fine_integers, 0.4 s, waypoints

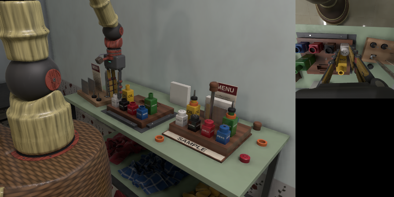R 468 108 95, 0 0 -100, 14 99 0, 30. Base. Camera -282 -547 460, 78 50 -37, 54 -84 1
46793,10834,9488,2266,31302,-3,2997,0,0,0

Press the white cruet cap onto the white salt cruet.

46369,10748,7504,2267,31380,-69,2065,10,-48,-1
